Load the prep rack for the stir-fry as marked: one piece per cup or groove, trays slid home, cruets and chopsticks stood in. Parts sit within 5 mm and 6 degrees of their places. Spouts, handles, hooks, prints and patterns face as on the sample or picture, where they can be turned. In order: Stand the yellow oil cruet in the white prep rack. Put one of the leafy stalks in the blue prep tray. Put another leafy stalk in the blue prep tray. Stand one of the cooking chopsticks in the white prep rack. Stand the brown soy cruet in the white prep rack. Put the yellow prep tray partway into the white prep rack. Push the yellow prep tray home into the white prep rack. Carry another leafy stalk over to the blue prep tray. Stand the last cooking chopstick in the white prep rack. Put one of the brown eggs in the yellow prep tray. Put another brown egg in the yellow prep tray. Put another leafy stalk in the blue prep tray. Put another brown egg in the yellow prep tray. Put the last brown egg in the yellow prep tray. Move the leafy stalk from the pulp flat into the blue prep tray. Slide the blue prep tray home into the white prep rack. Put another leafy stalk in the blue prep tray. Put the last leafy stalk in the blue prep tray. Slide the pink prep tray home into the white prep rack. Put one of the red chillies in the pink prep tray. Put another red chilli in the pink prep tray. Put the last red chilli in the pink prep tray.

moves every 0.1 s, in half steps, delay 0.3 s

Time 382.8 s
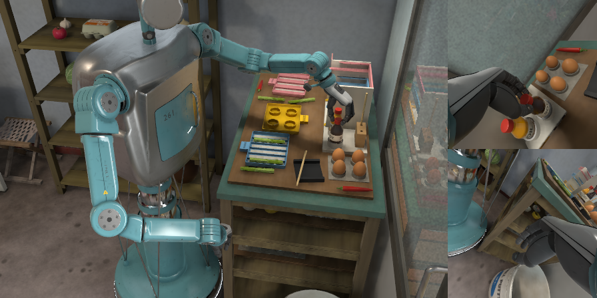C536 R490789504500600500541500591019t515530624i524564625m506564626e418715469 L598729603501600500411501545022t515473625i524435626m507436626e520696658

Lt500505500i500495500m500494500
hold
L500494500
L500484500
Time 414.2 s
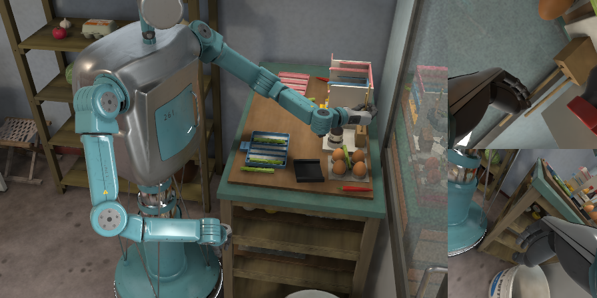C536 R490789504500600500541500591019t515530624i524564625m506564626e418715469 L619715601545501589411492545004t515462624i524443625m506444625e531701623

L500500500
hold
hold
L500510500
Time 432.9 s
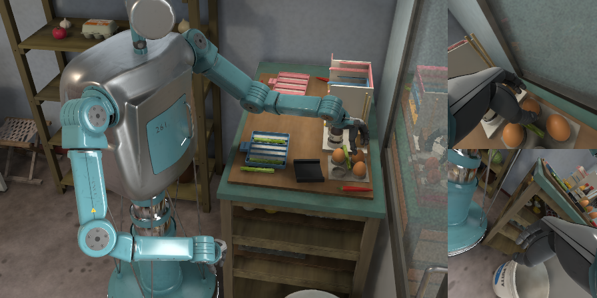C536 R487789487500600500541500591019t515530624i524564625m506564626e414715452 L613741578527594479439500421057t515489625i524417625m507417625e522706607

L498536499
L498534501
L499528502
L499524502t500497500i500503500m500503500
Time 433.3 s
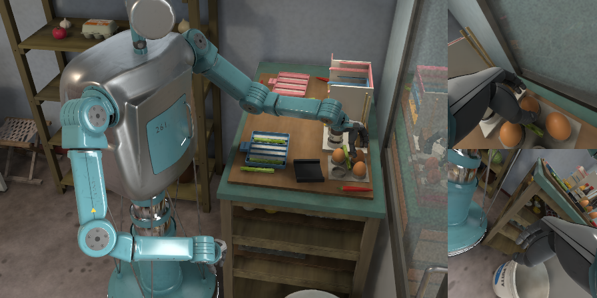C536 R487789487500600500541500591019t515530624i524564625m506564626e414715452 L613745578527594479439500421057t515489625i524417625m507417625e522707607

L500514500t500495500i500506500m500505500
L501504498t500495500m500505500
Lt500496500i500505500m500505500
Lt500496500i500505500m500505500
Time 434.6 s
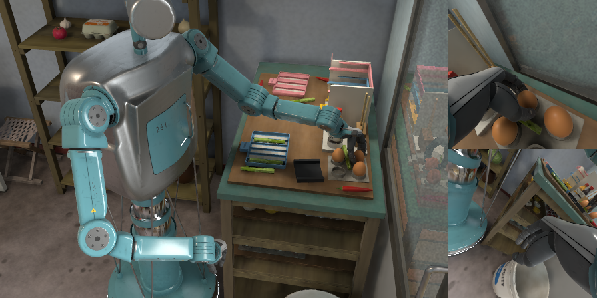C536 R487789487500600500541500591019t515530624i524564625m506564626e414715452 L613751578527594479439500421039t515481625i524427625m507427626e520708606

L487440511502506501500t501493499i500504499e500496529
L472430519500510500500e494500546
L455422536500512500500
L442420546500514500500
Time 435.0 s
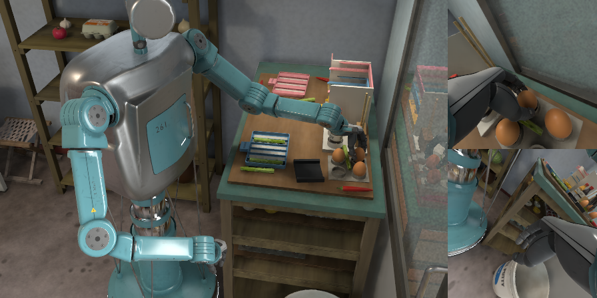C536 R487788487500600500541500591019t515530624i524564625m506564626e414715452 L612747579527594479438500421038t515480625i524428625m507428626e521707608

L432428554499514502500
L424440558499514502500
L425450569499514502500
L429460578499516502500e443480594
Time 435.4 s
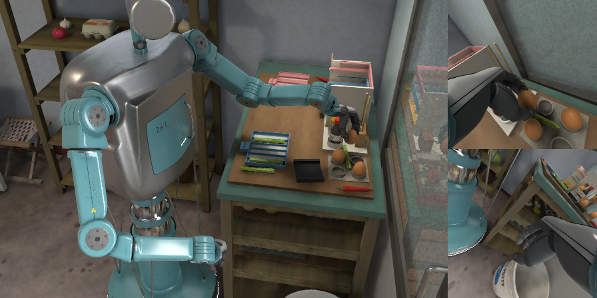C536 R487789487500600500541500591019t515530624i524564625m506564626e414715452 L603730585526594477432501427037t515481625i524428625m507428626e518707621

L441470590499516502500
L452478601502516501500
L469488608502514501500
L482498611502514501500
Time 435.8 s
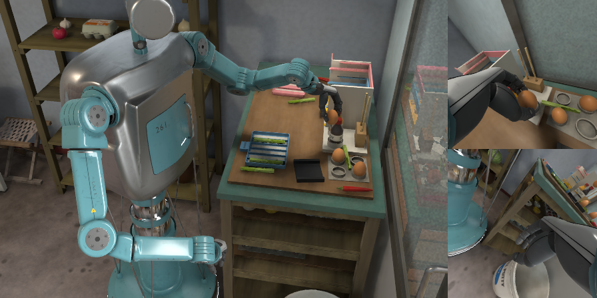C536 R487789487500600500541500591019t515530624i524564625m506564626e414715452 L587719600522594474424500435037t515481625i524428625m507428626e507705640

L498510613500514500500
L515516612500514500500
L539522600500512500500
L562528583502510501500
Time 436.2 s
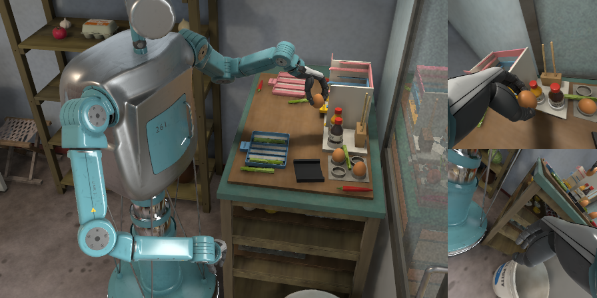C536 R487789487500600500541500591019t515530624i524564625m506564626e414715452 L580716622519594472417500444037t515481625i524428625m507428626e491702654

L583536562502506501500
L592542542502504501500
L587558522501504498500
L573572507
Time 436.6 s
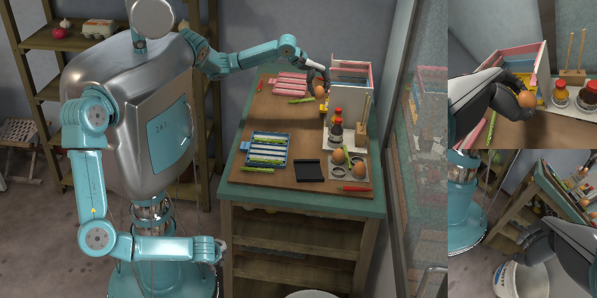C536 R487789487500600500541500591019t515530624i524564625m506564626e414715452 L587721644516594470412499453037t515481625i524428625m507428626e489699657

L545572494502502499500
L521560485
L506546487
L502532494
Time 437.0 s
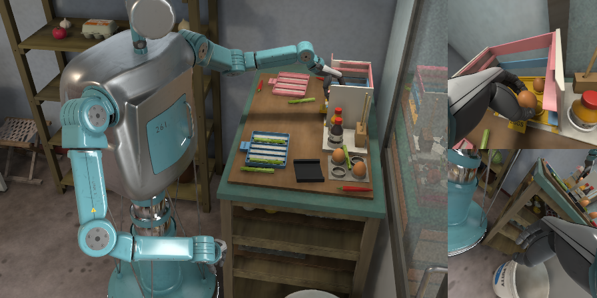C536 R487789487500600500541500591019t515530624i524564625m506564626e414715452 L605733650515594469411499455037t515481625i524428625m507428626e503695653

L501518498
hold
hold
hold
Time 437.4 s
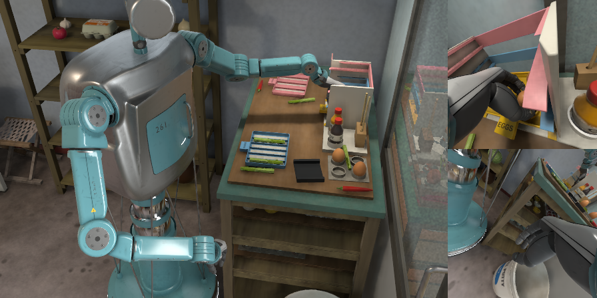C536 R487788487500600500541500591019t515530624i524564625m506564626e414715452 L608744648515594470410500456037t515481625i524428625m507428626e506698649

Lt500496500i500502500m500502500
Lt499500500i500501500m500501500
Lt500501500i500499500m500499500
Lt500501500i500498500m500498500
L500500500t501502500i500497500m500497500
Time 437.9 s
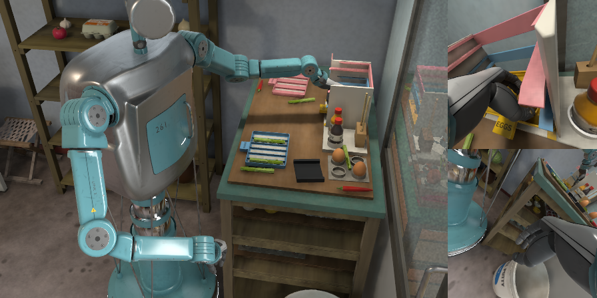C536 R487789487500600500541500591019t515530624i524564625m506564626e414715452 L608745648515594470410500456038t515481625i524428625m507428626e506699649

Lt500503500i500497500m500497500
Lt500506500i500494500m500493500
Lt500504500
Lm500496499
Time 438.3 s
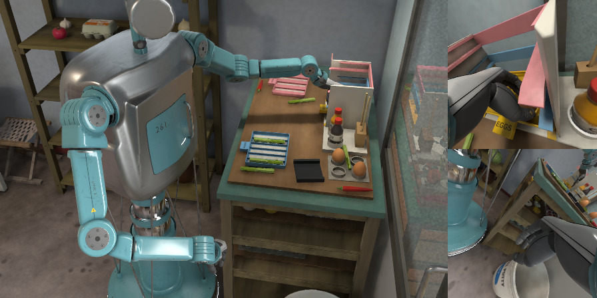C536 R487789487500600500541500591019t515530624i524564625m506564626e414715452 L608745648515594470410500456041t515482625i524426625m507426626e506699649

hold
hold
hold
L498492501
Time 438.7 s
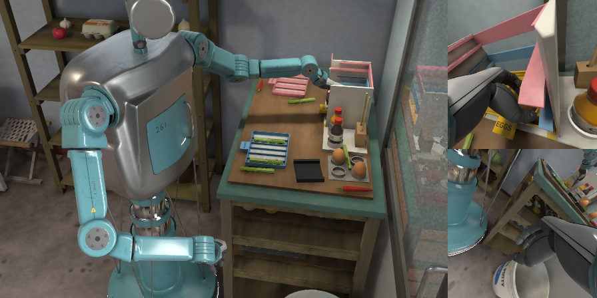C536 R487789487500600500541500591019t515530624i524564625m506564626e414715452 L608745648515594470410500456052t515487625i524420625m507420625e506699649

L496476507
L494460513500496500500t500493499i499506500m500505500
L491448516502492501500t500488499i499511500m500511500
L483450524505480503500t500496500i500501500m500501500
L472458534507462506500t500493499i500502499m500502499
L459478543510450509500t500499500i500504500m500503500
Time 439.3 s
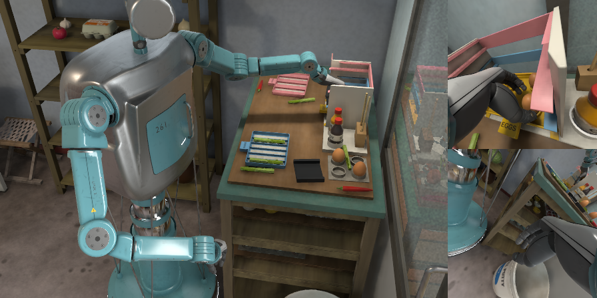C536 R487789487500600500541500591019t515530624i524564625m506564626e414715452 L607740649515594470411500455051t515486625i524421625m507420625e505697651

L449500552510446509500t500497500i500505500m500504500e476506512
L442516561509446511500t500498501m500504501
L439522564509446513500t500499500m499500500
L440522562508446515500t500495499i500502499m500502499
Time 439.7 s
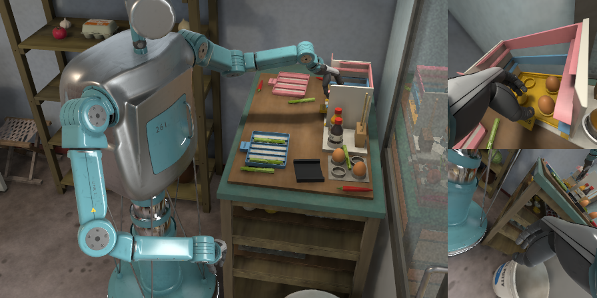C536 R487789487500600500541500591019t515530624i524564625m506564626e414715452 L601731657518596480425500434036t515478624i524427625m507426625e501696654

L439524564507446514500t500499500i500501500m500501500
L439524564504444516500t500496500i500502500m500503500
L442524563502444515500t500495499i500502500m500503500
L450532553502446515500t500501500i500499500m500500501
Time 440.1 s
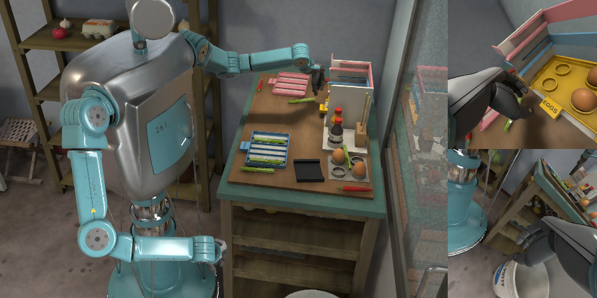C536 R487788487500600500541500591019t515530624i524564625m506564626e414715452 L588735671515599493457500410031t515475624i524431625m506429625e497698655

L462546540502450515500i500499500m500500501
L479550523501460513500
L491544510500474508500
L498532501499488504500m500500499
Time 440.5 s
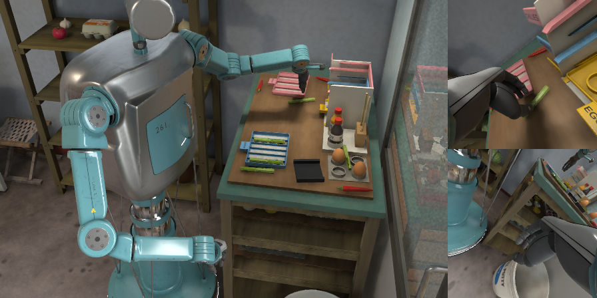C536 R487788487500600500541500591019t515530624i524564625m506564626e414715452 L576741684507600499497499400024t515471624i524432625m506432625e499699654

hold
hold
hold
L501514502502500501500
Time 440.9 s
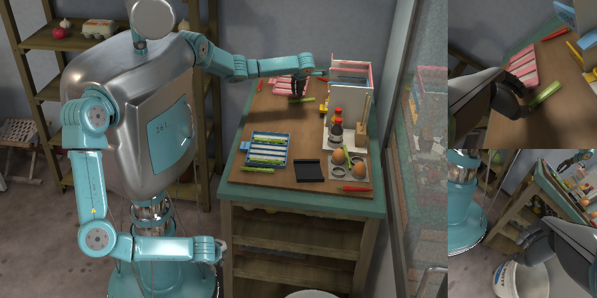C536 R487789487500600500541500591019t515530624i524564625m506564626e414715452 L573750687500600500519500402028t515475624i524431625m506431626e505699649

L503528505
L503532503500498500500
L500526500t500498500i500502500m500502500
L500514500t500496500i500504500m500504500
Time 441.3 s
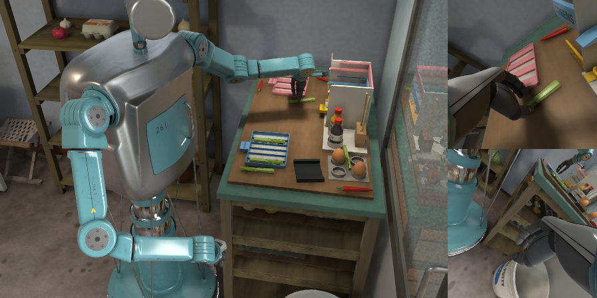C536 R487788487500600500541500591019t515530624i524564625m506564626e414715452 L573751688500600500519500402029t515475624i524431625m506431625e505700649

L502504501t500496500
L502500501t500496500i500504500m500504500
Lt500496500i500504500m500504500
Li500504500m500504500
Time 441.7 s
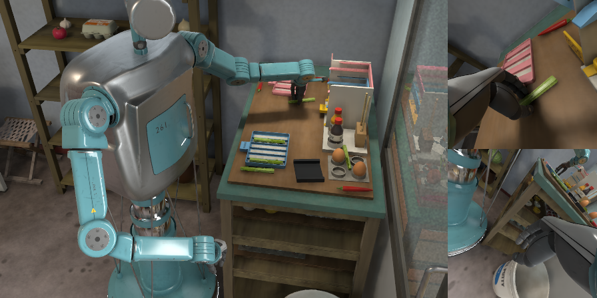C536 R487789487500600500541500591019t515530624i524564625m506564626e414715452 L573757688500600500520500402026t515473624i524433625m506433625e506701647

Lt500497500i500504500m500504500
Lt500501500i500502500m500499500
Lt500496499i500501500m500501499
L500496500500502500500t501492498i499502499m500503499
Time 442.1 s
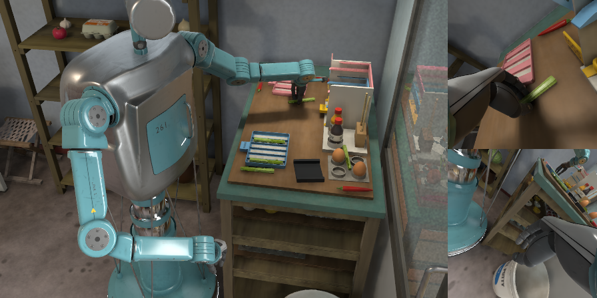C536 R487789487500600500541500591019t515530624i524564625m506564626e414715452 L573757688500600500520500402017t515470624i524437625m506437625e507700647

L500476500500508500500e487490519
L500450500500518500500t500492498i499503499m500504499
L497424497500536500500i500504499
L493406494500552500500
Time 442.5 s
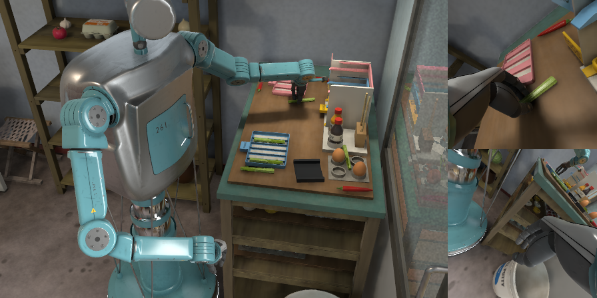C536 R487789487500600500541500591019t515530624i524564625m506564626e414715452 L573756688500600500519500402015t515468624i524438625m506438625e506700647

L490396491500558500500
L489394489500560500500
L489396487499562502500
L488400484499560502500
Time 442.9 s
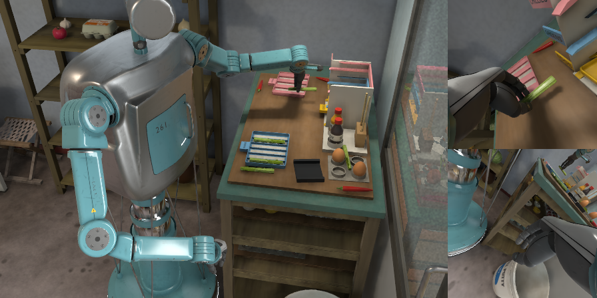C536 R487789487500600500541500591019t515530624i524564625m506564626e414715452 L572739687500600501489501401014t515468624i524439625m507438625e497697656

L486412475500560500500
L483424464500560500500
L479436455499560502500
L475448446499560502500e475496508
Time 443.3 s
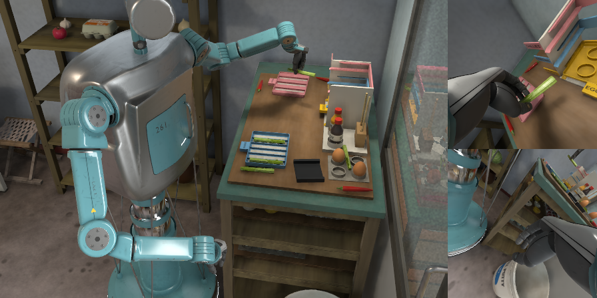C536 R487789487500600500541500591019t515530624i524564625m506564626e414715452 L569716684500600501446501416014t515468624i524439625m507438625e487692663

L473462433498560499500e474502503
L471474424498560501500
L470488413499562502500
L467498406499562502500
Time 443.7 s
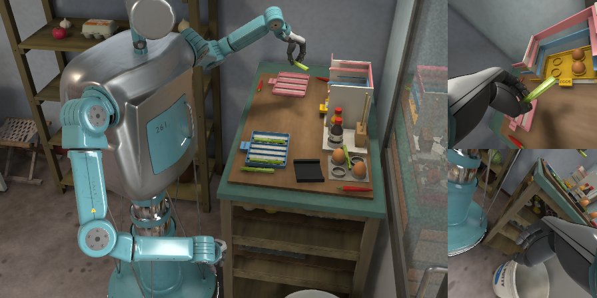C536 R487789487500600500541500591019t515530624i524564625m506564626e414715452 L565703673501600501414501449014t515468624i524439625m507438625e481691665

L466510404498560501500
L468520404498560501500
L469528407498560501500
L471536409498560501500
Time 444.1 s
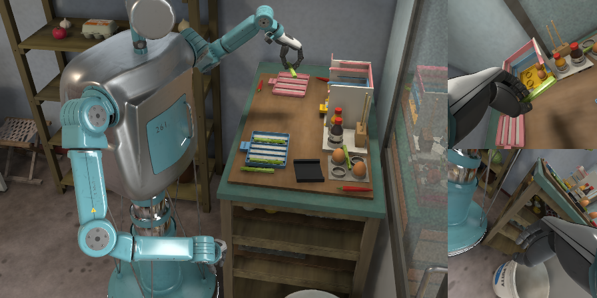C536 R487789487500600500541500591019t515530624i524564625m506564626e414715452 L558700654501600501400501492014t515468624i524439625m507438625e477694664

L473544410498560501500
L474550412498562501500
L475556417499560502500t501493498m499504498
L475560417499560502500
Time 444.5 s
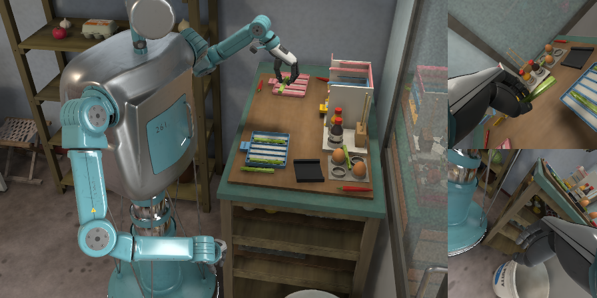C536 R487789487500600500541500591019t515530624i524564625m506564626e414715452 L551707634501600501407500537014t515468624i524439625m507438625e473698662

L476564419498560499500
L478568421498560499500
L478570421498560501500
L479572424500560500500
